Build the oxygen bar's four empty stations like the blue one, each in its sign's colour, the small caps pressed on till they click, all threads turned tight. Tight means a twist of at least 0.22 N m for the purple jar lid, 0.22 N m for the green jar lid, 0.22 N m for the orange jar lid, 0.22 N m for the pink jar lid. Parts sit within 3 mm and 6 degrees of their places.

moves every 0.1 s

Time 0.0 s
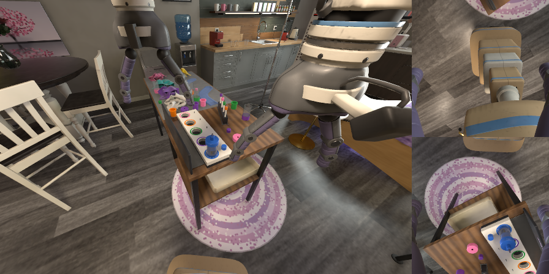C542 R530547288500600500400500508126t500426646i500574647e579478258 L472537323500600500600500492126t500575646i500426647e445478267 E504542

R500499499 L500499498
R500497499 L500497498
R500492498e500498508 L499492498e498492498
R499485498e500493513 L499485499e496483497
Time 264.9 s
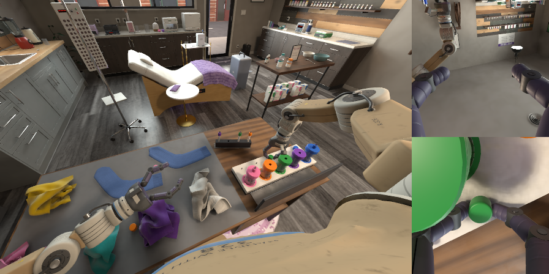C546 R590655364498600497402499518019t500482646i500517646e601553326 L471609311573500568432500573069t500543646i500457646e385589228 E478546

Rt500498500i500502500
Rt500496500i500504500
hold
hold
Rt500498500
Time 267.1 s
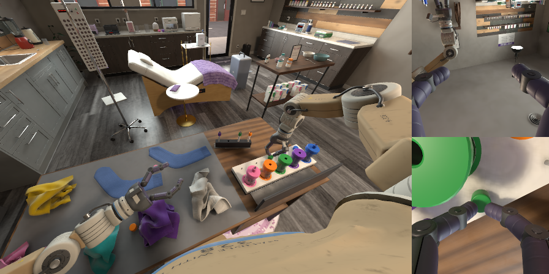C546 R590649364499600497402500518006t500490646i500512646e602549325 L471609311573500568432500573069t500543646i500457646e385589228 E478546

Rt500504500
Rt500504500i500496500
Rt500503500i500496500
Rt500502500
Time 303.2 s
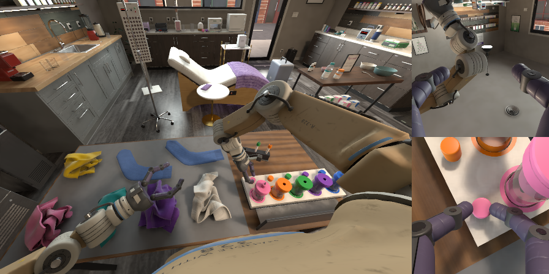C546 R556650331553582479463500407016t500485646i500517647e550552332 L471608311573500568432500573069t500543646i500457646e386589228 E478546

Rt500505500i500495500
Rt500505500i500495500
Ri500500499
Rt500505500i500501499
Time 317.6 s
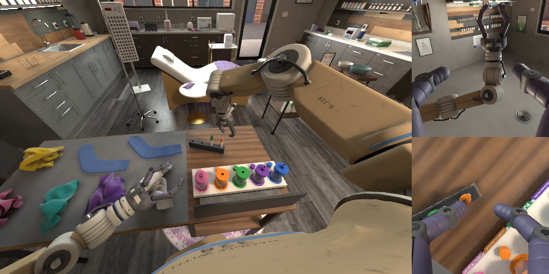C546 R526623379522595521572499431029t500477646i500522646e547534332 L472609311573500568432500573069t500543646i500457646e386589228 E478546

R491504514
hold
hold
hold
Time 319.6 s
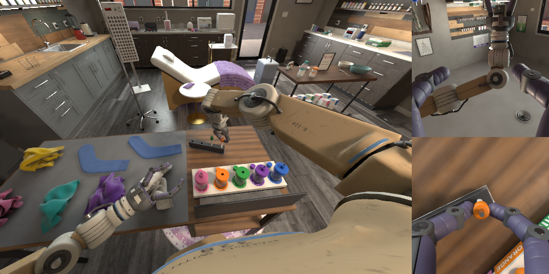C546 R524640383521595523574500433013t500486646i500515646e539552329 L472609311573500568432500573069t500543646i500457646e386589228 E478546

hold
hold
R500490502
R500477502
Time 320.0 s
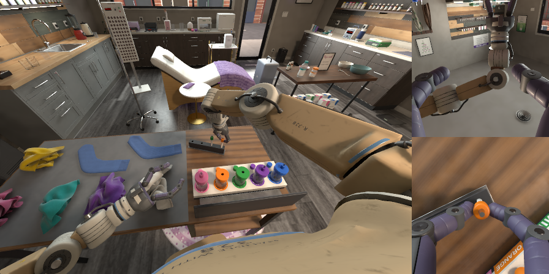C546 R524639382521595523574500433012t500486646i500515646e540551329 L472609311573500568432500573069t500543646i500457646e386589228 E478546

R500462502
R500452499
R497447488
R494447474e508444496
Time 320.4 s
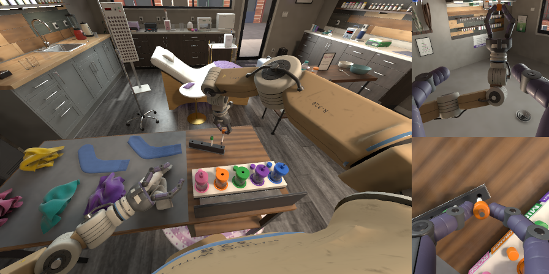C546 R523620380520595523574501433012t500486646i500515646e547536332 L472609311573500568432500573069t500543646i500457646e386589228 E478546

R492458459e503444491
R492474446e497451486
R490485438e489458483
R490494437e482471484
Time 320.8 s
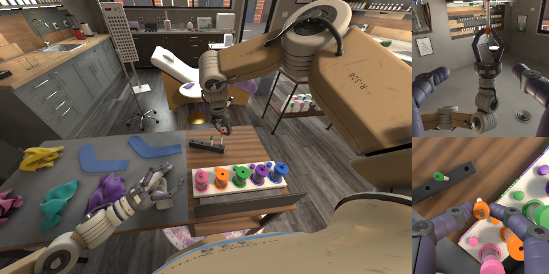C546 R518606360520595524574501433012t500486646i500515646e551515329 L472608311573500568432500573069t500543646i500457646e386589228 E478546

R489497436e475476482
R489499436498501499500e470480480
R489499438e464481476
R490499443e463483475
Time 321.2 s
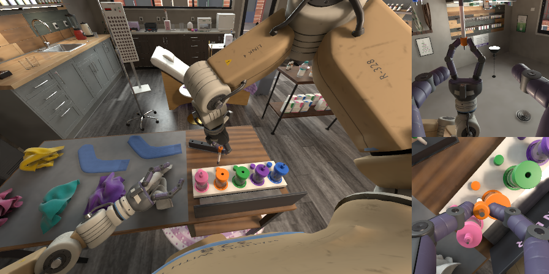C545 R513604333521595524574501433012t500486646i500515646e545507323 L472608311573500568432500573069t500543646i500457646e386589229 E478546

R493500457e467488478
R496501472e474495484
R499502487
R500501496499500500500
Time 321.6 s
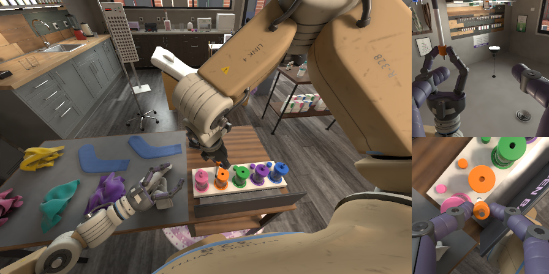C545 R511603319521595523574500432012t500486646i500515646e540504319 L472609311573500568432500573069t500543646i500457646e386589229 E478546

hold
hold
hold
hold
R507505510499500500500
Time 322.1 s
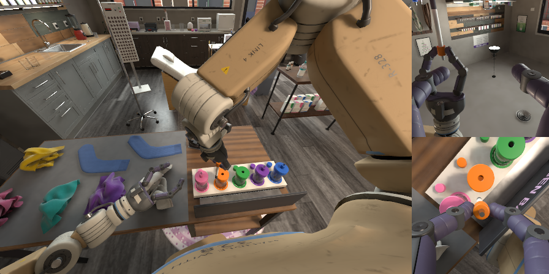C545 R511603319522595523574500432012t500486646i500515646e539504319 L472609311573500568432500573069t500543646i500457646e386589229 E478546

R514509518
R518512522499500499500
R518514521499500499500
R512516514
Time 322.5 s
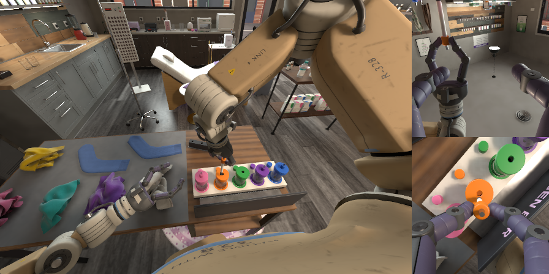C545 R516607325522595521574498432012t500486646i500515646e545507323 L472609311573500568432500573069t500543646i500457646e386589229 E478546

R504519506
R501528502500500500500
R500535502
R501541502
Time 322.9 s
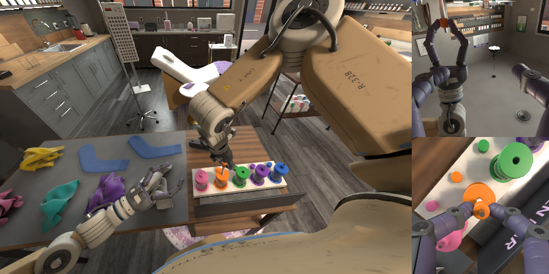C545 R518616327523595521573497432012t500486646i500515646e542515326 L472609311573500568432500573069t500543646i500457646e386589229 E478546

R501540502
R501534502
R501526501
R501514501
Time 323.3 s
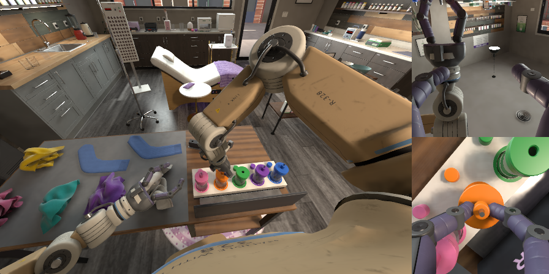C545 R518632327523595521574497432012t500486646i500515646e538526328 L472608311573500568432500573069t500543646i500457646e386589229 E478546

R501506502
hold
hold
Rt500506498i500490496
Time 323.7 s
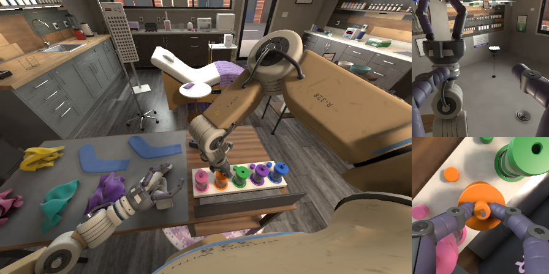C545 R518633327522595521574498432012t500487645i500515646e538527328 L472609311573500568432500573069t500543646i500457646e386589229 E478546

Rt500499500i500499500
Rt500498500i500502500
Rt500495500i500504500
Rt500493501i500505500
Rt500491501i500506500
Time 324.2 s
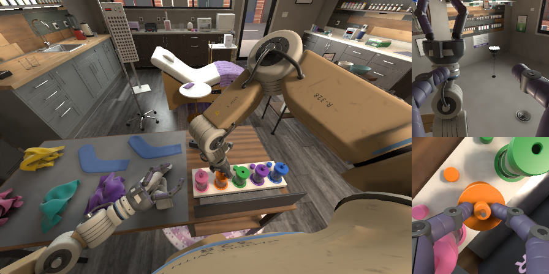C545 R518633327523595521574498432017t500484644i500518646e538527328 L472609311573500568432500573069t500543646i500457646e386589229 E478546

Rt500490502i500507501
Rt500490502
R501497502t500491502i500506501
R501487502t500492502i500505501
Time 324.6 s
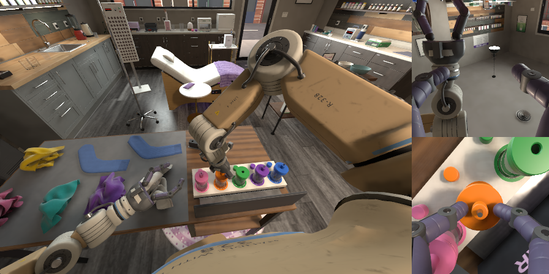C545 R518632327522595521574498432031t500476646i500524646e538527328 L472609311573500568432500573069t500543646i500457646e386589229 E478546

R500477509500498500500t500498501i500501501
R498472521500494500500t500503500i500498500
R496477537500488500500i500497500
R494489551500484501500e503494499
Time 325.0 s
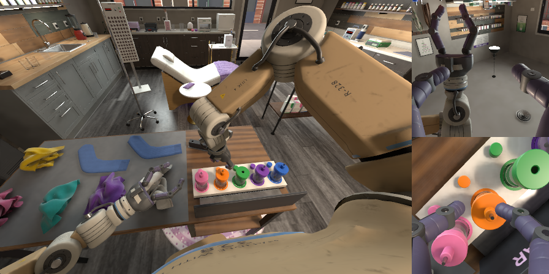C545 R517622334520595523579498439032t500475646i500524647e543519328 L472608311573500568432500573069t500543646i500457646e386589229 E478546

R492498560500480501500t500502500e504508504
R491504562500479501500e502517506
R491506562500479501500e499519505
R491506562501480501500e496521504
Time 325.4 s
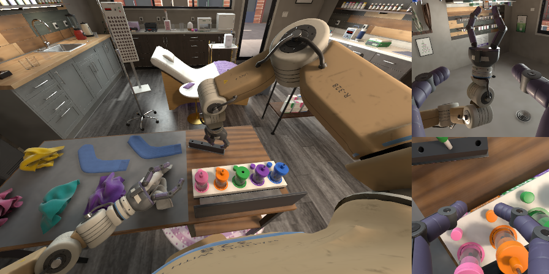C546 R513622359512595527593498464029t500477646i500523647e549525331 L472608311573500568432500573069t500543646i500457646e386589228 E478546

R492506559501480501500e491521502
R493507557501481501500e487522500
R493506547501484501500e482517497
R495505534501489501500e482513496
